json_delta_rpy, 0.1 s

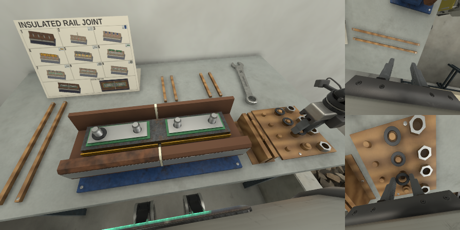R 289 -491 46, 0 0 -100, 0 -100 0, 36. L 302 440 231, -1 0 -100, -100 0 1, 44. Base. Head -8 53. Camera 114 -10 443, 60 -8 -79, -14 -99 0

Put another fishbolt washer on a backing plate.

{"right": {"position": {"x": 0.5, "y": 9.5, "z": 17.6}, "grip": 0.24}}
